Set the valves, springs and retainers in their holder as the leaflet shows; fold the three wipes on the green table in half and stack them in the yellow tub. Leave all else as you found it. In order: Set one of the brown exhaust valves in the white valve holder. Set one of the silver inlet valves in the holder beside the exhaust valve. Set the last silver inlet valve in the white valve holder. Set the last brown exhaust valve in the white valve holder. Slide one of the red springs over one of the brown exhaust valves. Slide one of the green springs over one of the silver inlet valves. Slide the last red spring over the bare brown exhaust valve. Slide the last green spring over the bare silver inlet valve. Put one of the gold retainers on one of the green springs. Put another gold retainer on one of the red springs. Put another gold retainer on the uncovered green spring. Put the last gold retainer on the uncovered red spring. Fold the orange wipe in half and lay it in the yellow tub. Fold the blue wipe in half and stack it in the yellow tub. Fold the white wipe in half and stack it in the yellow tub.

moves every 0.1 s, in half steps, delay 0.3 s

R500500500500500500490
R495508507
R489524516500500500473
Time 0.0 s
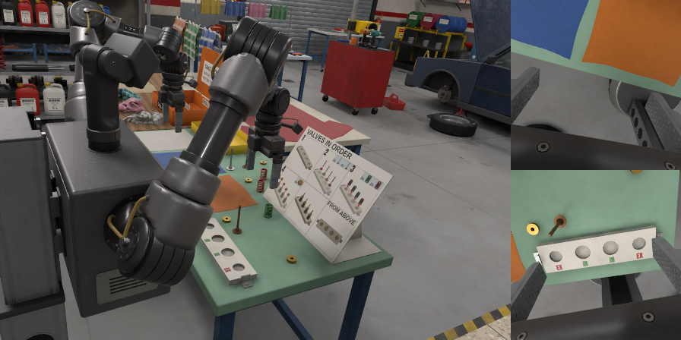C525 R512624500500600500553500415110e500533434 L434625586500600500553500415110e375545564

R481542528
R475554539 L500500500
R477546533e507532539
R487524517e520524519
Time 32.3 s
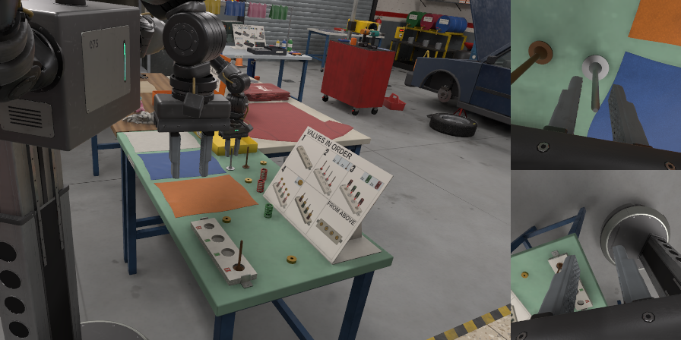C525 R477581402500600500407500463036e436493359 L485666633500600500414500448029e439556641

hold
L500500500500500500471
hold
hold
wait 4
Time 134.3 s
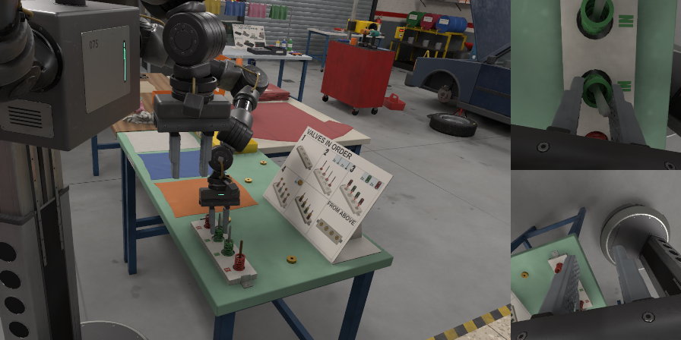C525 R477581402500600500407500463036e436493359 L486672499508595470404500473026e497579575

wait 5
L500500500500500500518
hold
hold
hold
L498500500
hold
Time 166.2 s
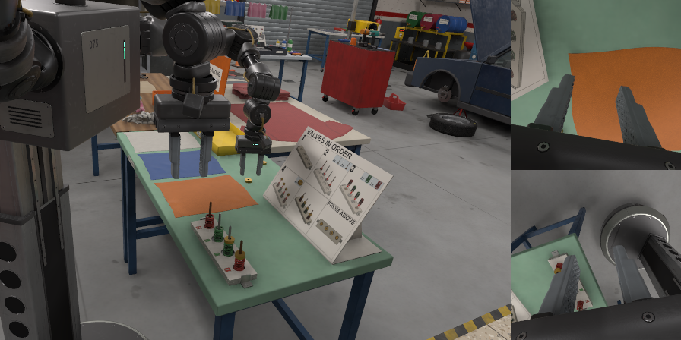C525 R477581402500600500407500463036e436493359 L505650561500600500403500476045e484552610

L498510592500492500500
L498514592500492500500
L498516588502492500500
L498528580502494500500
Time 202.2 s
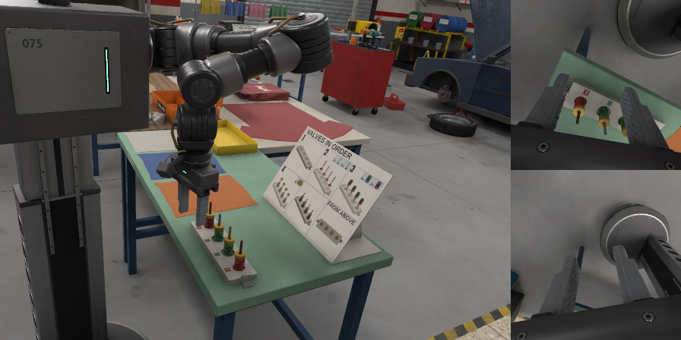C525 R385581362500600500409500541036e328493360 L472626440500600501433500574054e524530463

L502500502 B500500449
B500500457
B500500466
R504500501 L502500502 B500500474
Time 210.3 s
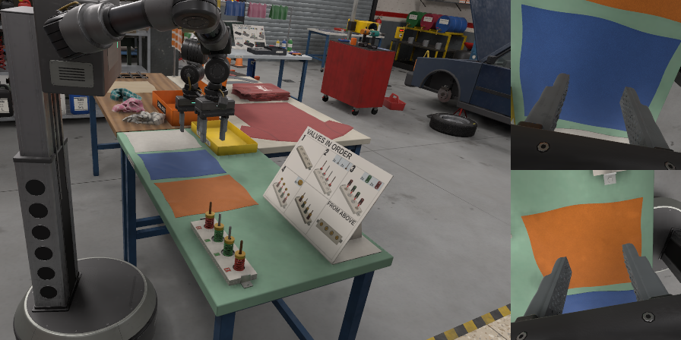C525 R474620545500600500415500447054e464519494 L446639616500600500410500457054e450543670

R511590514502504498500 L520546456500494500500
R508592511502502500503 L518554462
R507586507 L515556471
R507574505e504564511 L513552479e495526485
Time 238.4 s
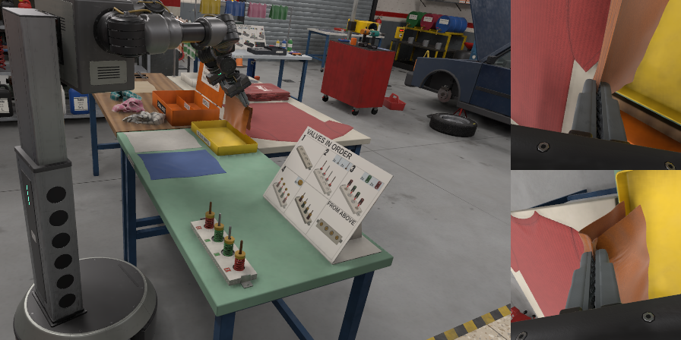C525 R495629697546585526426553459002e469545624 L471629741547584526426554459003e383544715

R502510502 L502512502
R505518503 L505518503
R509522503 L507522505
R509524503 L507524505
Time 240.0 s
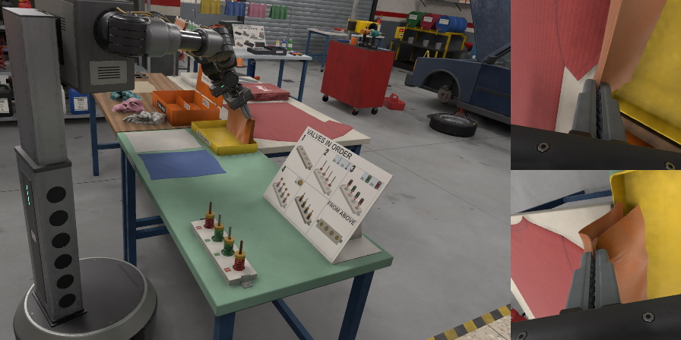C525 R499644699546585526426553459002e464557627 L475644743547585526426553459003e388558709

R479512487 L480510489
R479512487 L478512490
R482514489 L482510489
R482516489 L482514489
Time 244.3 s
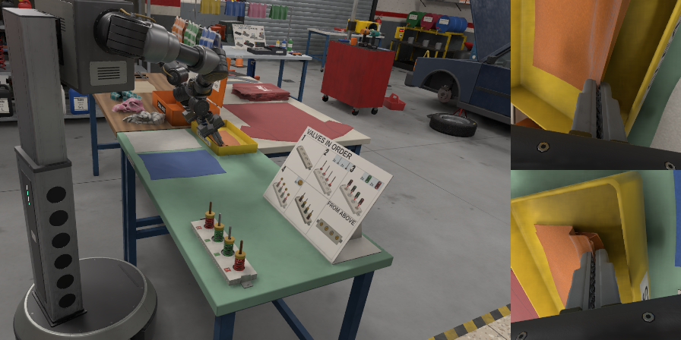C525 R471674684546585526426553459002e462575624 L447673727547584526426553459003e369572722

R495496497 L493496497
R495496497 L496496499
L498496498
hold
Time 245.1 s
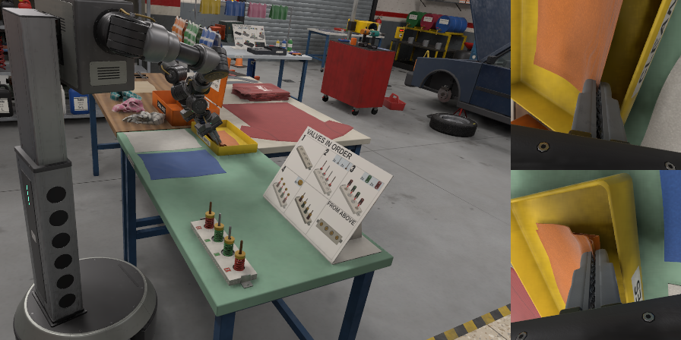C525 R469672682546585526426553459002e463574624 L445672726547584526426554459003e367571724

L502494502
hold
R498494498 L497494496
R493490497 L495490497
R491484496 L491484496
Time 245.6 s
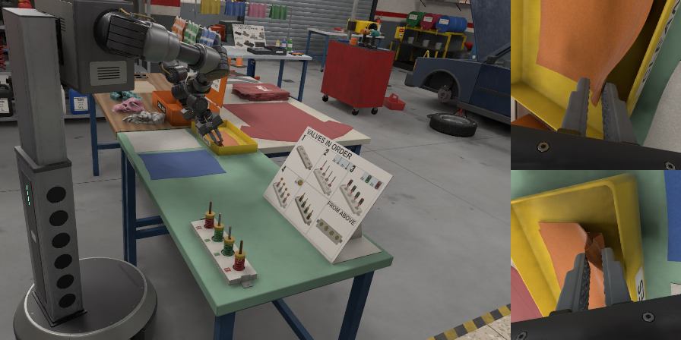C525 R469671682546585526426553459015e463573624 L445671727547584526426554459015e367570724

R487480494 L489480494
R486474492 L484474491
R482470489500500500510 L482470489500500500510
R479462487 L479464487
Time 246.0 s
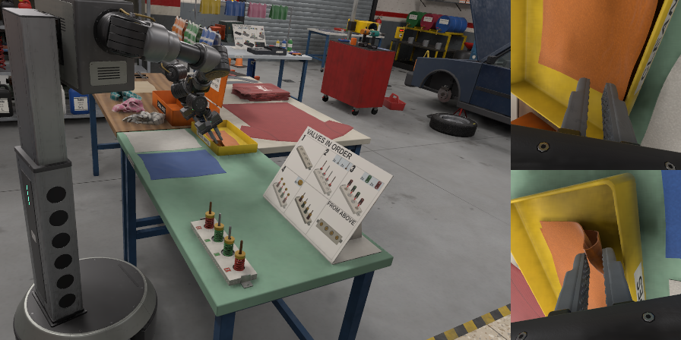C525 R468669682546585526426553459015e464572624 L444669726547585526426553459015e367569725

R475458486500500500524 L475458486500500500526e484462515
R473448485 L473448485
R470440483500500500517e498454511 L470442483500500500518
R470436483e489436518 L470436483
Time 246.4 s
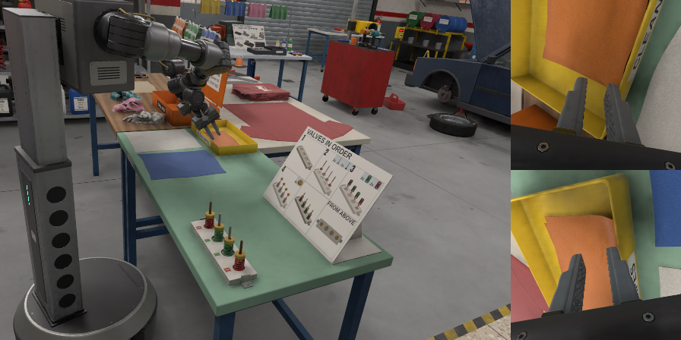C525 R465663680546585526426553459025e465568624 L441663724547584526426554459025e363564727

R473440485e482426522 L471438485
R477448486e481428520 L475448486
R482460489e479438518 L482460489
R489478494 L491480494
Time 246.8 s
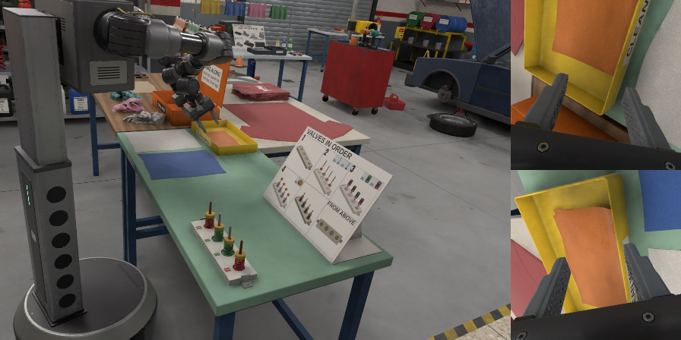C525 R459651677546585526426553459056e465559626 L435651720547584526426554459057e359555731

hold
L502500500
hold
hold
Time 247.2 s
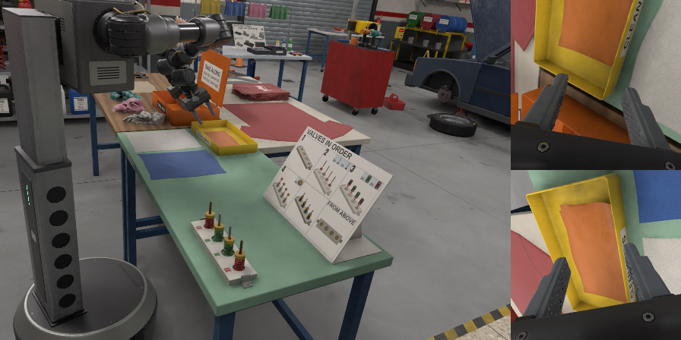C525 R455643675546585526426553459056e461547629 L431643718547584526426554459057e356549732

R497504482499502504500 L497504482499500504500
R493510463496502509500 L493510463496500509500
R493518440492502514500 L494518442492502514500
R491522426491500516500 L493522430491502516500
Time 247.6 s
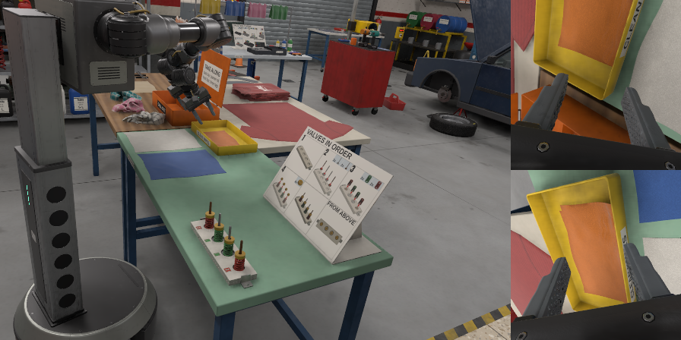C525 R455643675546585526426553459056e461547629 L431643718547584526426554459057e356548732

R490524421491502518500 L492524422491502518500
R488524421491502518500 L490522423491502518500
R488524421491502518500 L490522423491502518500e558504463
R488524423489502518500 L490524425491500518500
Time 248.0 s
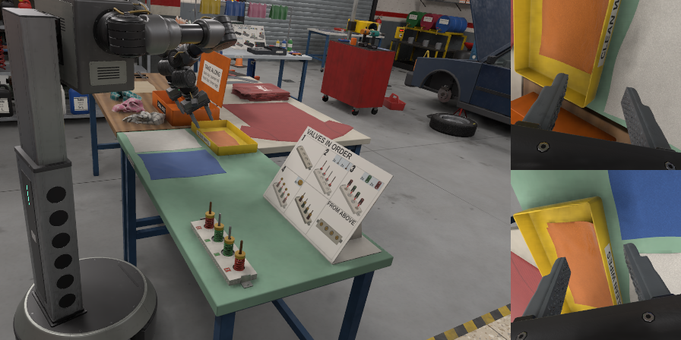C525 R453646664539589521421545457056e468548625 L429646708540589521422545457057e363549729

R488524423489502518500 L490524423491502520500
R490522423491502518500 L492524422489502518500
R488524421491502518500 L492524422489502518500
R488524421489502518500 L490524425491500518500
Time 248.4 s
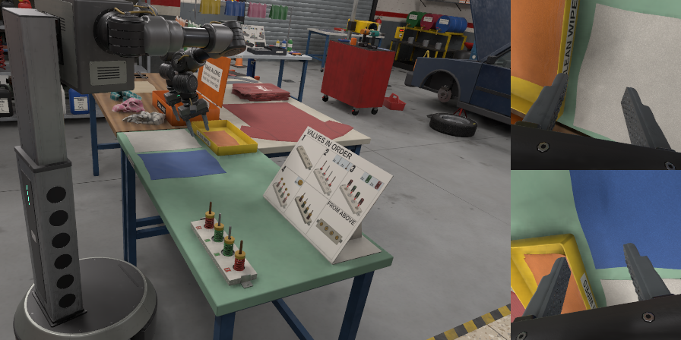C525 R451651648528595515416531456056e477551616 L427651692528595515416532456057e375551721

R486524421489500518500 L490524423491502518500
R486522423491502518500e535518445 L490522425491502518500e542518454
R489520427491502516500 L491522428491502518500e538516454
R490518435491502516500 L492520436493502516500
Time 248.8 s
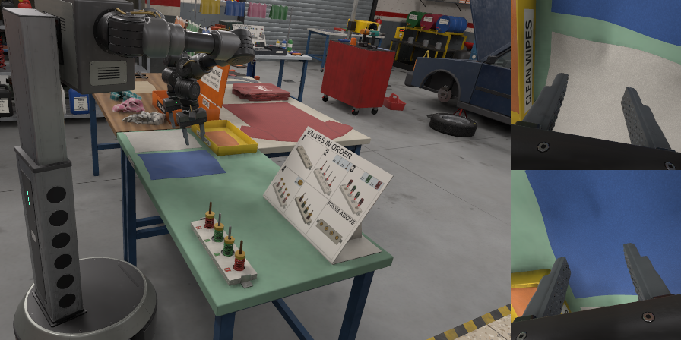C525 R448656631515598508412517455056e485556606 L425656676516598508413518455057e385556713

R491514453494500511500 L493514452494500511500
R494510469497500507500 L494508469495500507500
R497504484499500504500 L495504485
hold
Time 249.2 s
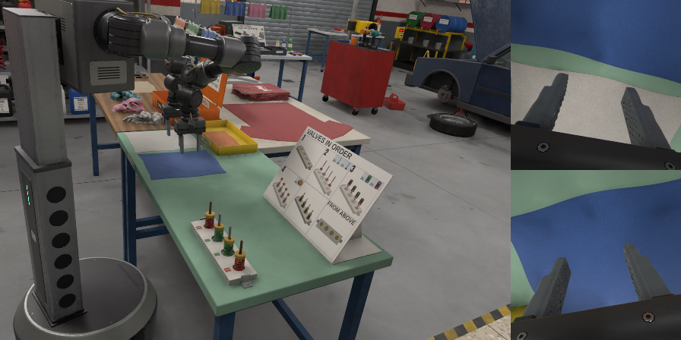C525 R446660616503600502410504456056e491560595 L424661661504600502411504455057e393560703

hold
hold
R500500500
R500506500 L502506500
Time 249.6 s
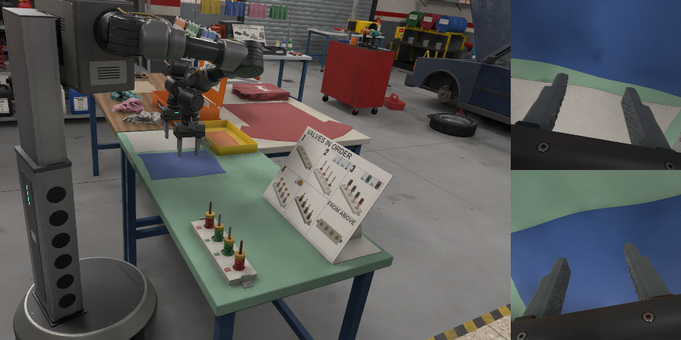C525 R445662612500600501410500456056e493561590 L423662657500600500410500455057e394561701

R500516500 L502516500
R502528498 L502528498
R503538495 L502538498
R503544495 L503544495
R504546497 L503546495
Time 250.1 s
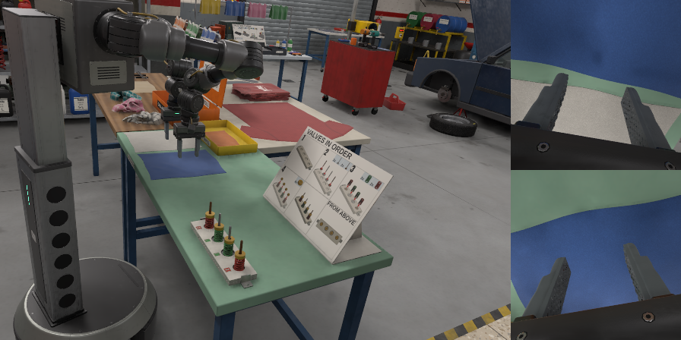C525 R445663612500600500410500455056e493563590 L423663657500600500411501455057e394563700

R501544496 L501544496
R499540496 L502540498
R502532498 L502532498
R502524500 L500524498
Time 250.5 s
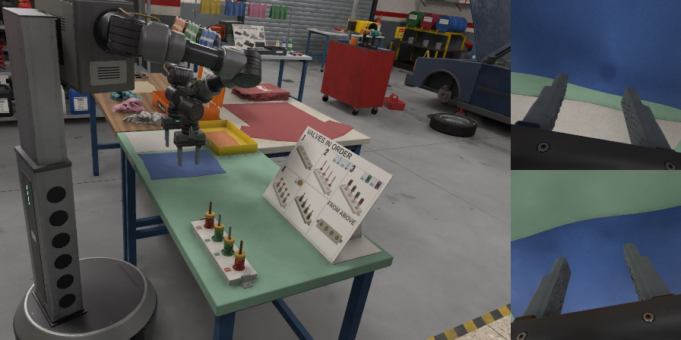C525 R446672611500600500410500456056e493570588 L424672656500600500410500455057e395569698

R500514500 L500514500
R500506500
hold
L500500498
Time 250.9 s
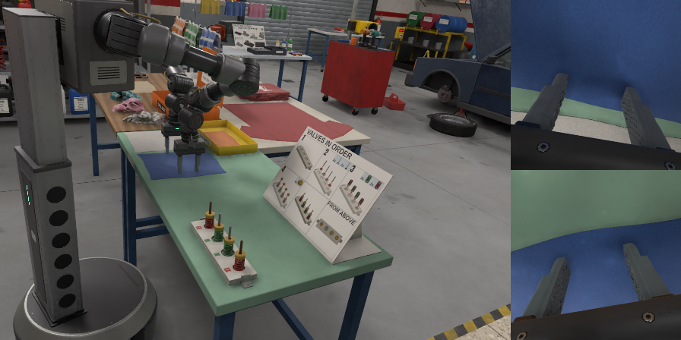C525 R446679611500600500410500456056e492575586 L424679656500600500410500455057e394575696

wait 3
L500500500
R500502500 L500502500
R500504500 L500504500
R500506498 L500506500
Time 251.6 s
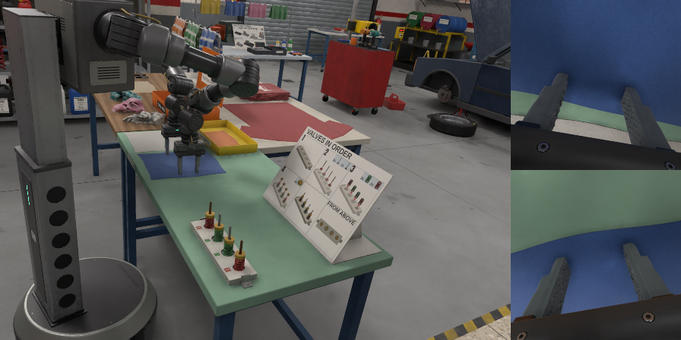C525 R446680611500600500410500456056e492576586 L424680656500600500410501455057e394575696

R500506500 L500506500
R500506500
hold
hold
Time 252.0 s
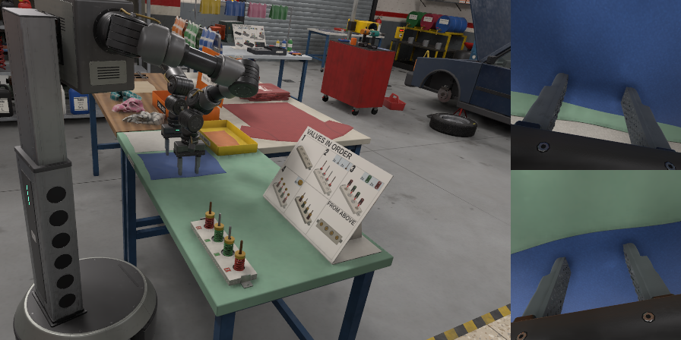C525 R446680611500600501410500456056e492576586 L424680656500600500410500455057e394576696

hold
hold
R500504500500500500494 L500504500500500500494
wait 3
R500506500500500500494 L500504500500500498493
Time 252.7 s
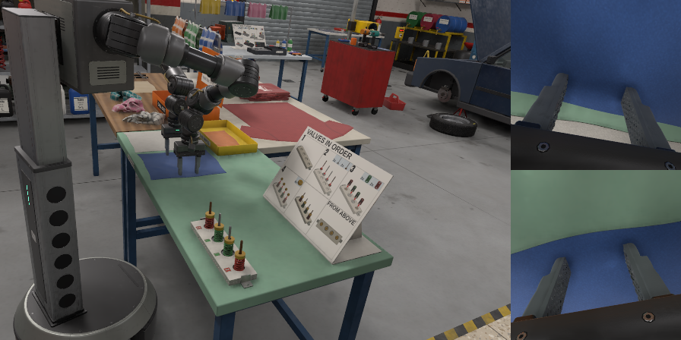C525 R446680611500600500410500456055e492576586 L424680656500600500410500455057e394576695

hold
R500504500 L500506502
hold
R500506500500500500494 L502506502500500500495
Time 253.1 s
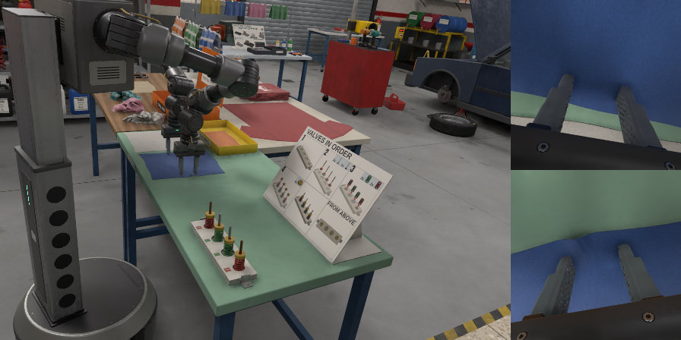C525 R446680611500600500410500455046e492576586 L424680656500600500410500456045e394576696

L502504502
hold
R502504500
L500506502
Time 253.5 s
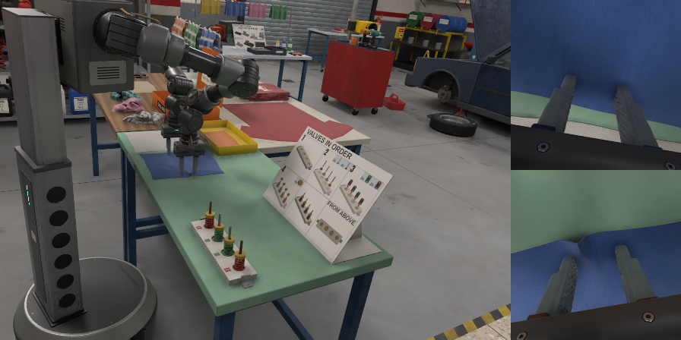C525 R446680611500600500410500455040e492576586 L424680655500600500410500456041e394576696

L500506502500500500497
R502506500500500500493 L500504502500500500504
L502504502500500500505
hold
L500506502
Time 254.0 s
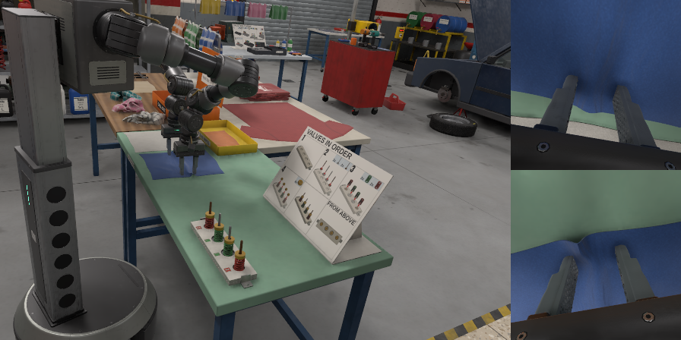C525 R446680611500600500410500455040e492576586 L424680655500600500410500456038e394576696

hold
hold
R502504500500500500494 L500506502500500500504
hold
R502506500
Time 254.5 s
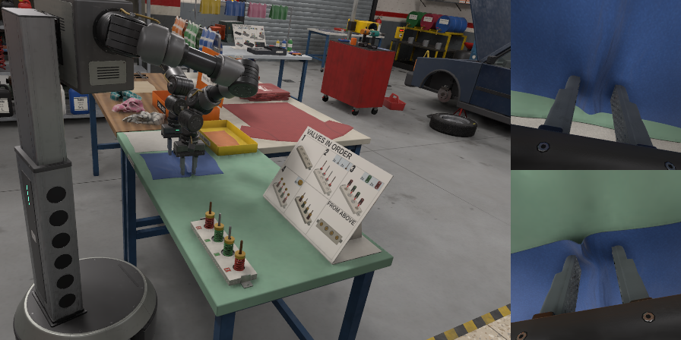C525 R446680611500600500410500455034e492576586 L424680656500600500410500456034e394576696

L500504502500500500490
R502506500500500500494 L500504502500500500494
L500506500
hold
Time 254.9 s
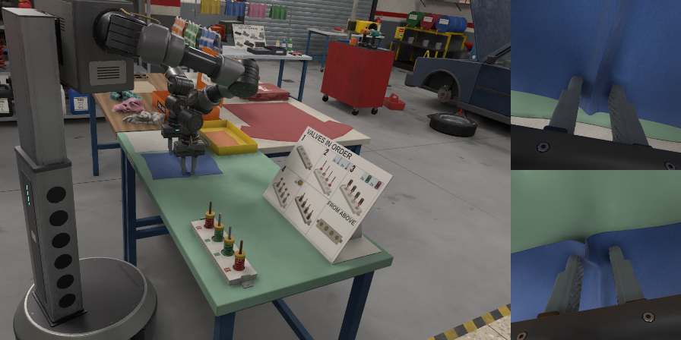C525 R446680611500600500411500455029e492576586 L424680656500600500410500456029e394576696

R500500500 L500500500
hold
hold
hold
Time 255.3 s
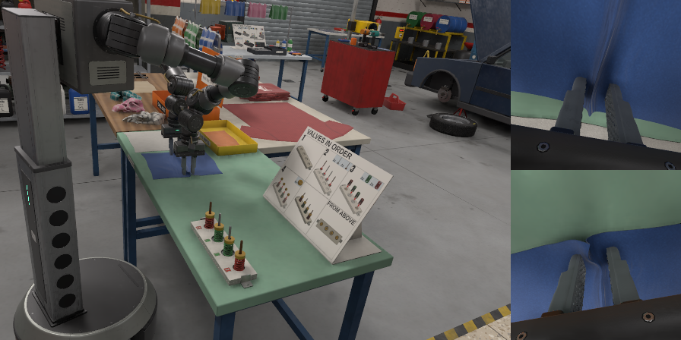C525 R446680611500600500411500455024e492576586 L424680656500600500410500456022e394576696

hold
L500502500
R500504500 L500504500
R500506500 L500506500
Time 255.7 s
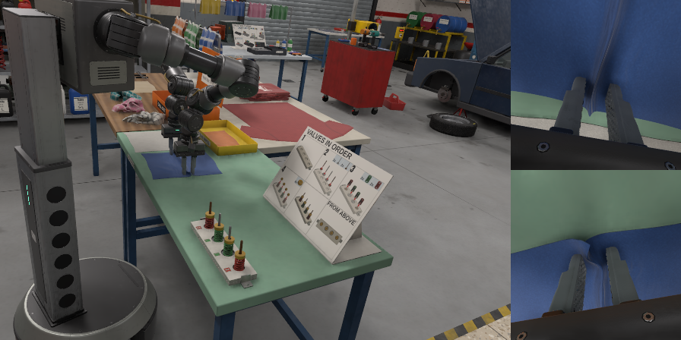C525 R446680611500600500411500455023e492576586 L424680656500600500410500456023e394576696

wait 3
R500506500500500500493 L500506500500500500493
hold
L500504500
R502506502
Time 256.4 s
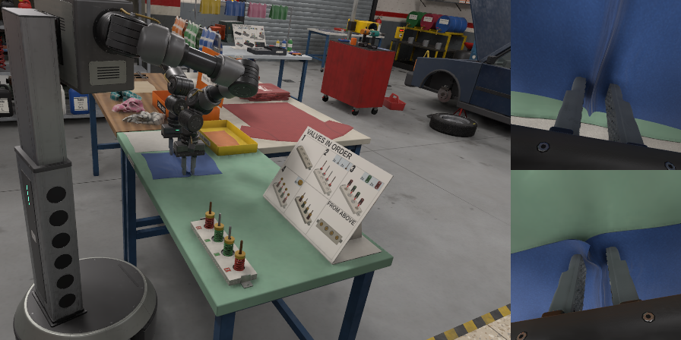C525 R446680611500600500411500455023e492576586 L424680656500600500410500456023e394576695

R502506502500500500493 L502506502500500500493
R502504502
R502504500500500500497
hold
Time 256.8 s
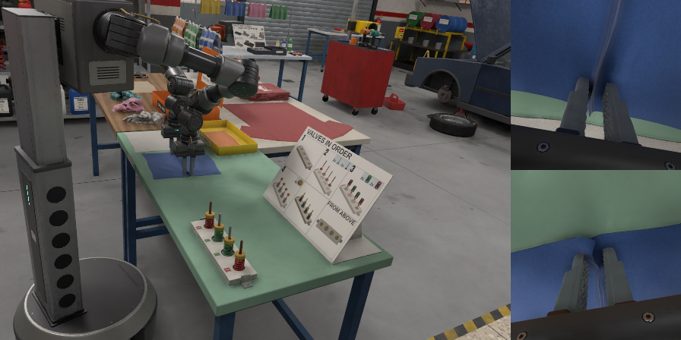C525 R446680611500600500411500455017e492577586 L424680655500600500410500456016e394576695

R502506500 L500504502500500500495
hold
hold
L500506500
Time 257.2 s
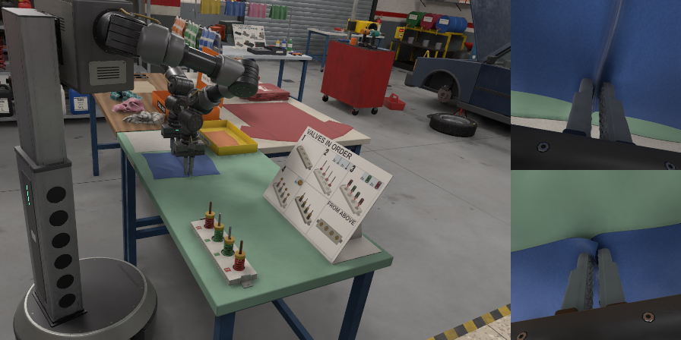C525 R446680611500600500411500455008e492576586 L424680655500600501410500456009e394576695

R502504500
hold
hold
R502506500
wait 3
R502504500
hold
R502506500
L500504500
hold
L500506502
R502504500
hold
R502506500
hold
hold
L500504500
hold
R502504500 L500506500
hold
hold
R502506500
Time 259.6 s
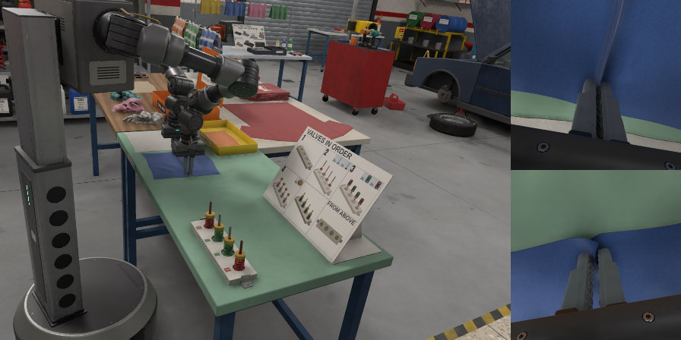C525 R446680611500600500411500455008e492577586 L424680656500600501410500456003e394576695

hold
hold
hold
R502504500
hold
R502506500
hold
hold
hold
hold
R502504500
hold
R502506500
hold
L500504500
hold
R502504500 L500506502
hold
hold
R502506500
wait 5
R502504500
L500504500
hold
hold
R502500500 L498500500498500500500
R504496501 L498496500
R502492500 L500490500
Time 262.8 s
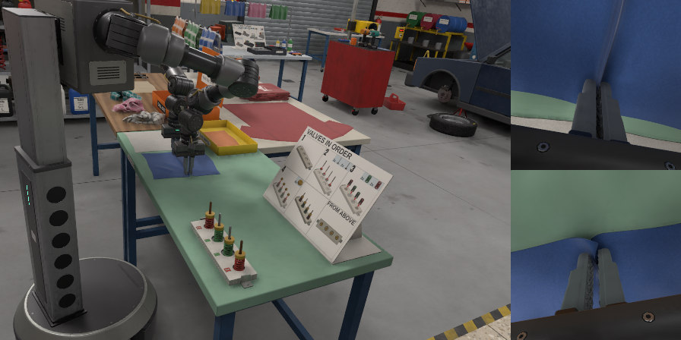C525 R446680611500600500411500455008e492577586 L424680656500600501410500456003e394576695

R500486500500500500495 L500486500
R500482498 L498482500
R500480500 L498480500
R500480500 L500480500
